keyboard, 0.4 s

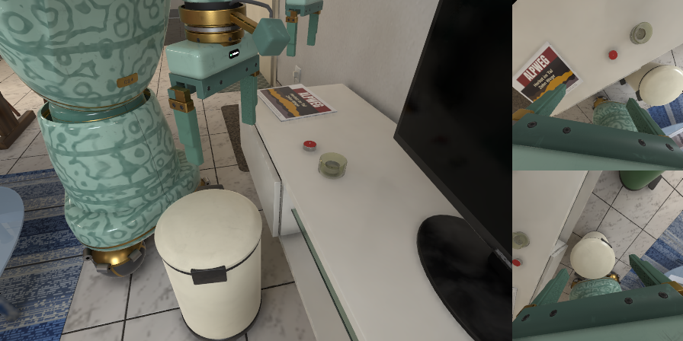R -45 189 331, 0 100 0, -53 0 -85, 110. L 113 176 748, 0 100 0, -53 0 -85, 110. Camera 855, -1 61 79, 100 1 0

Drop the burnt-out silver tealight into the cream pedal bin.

R> f23 s1 L> f25 s1
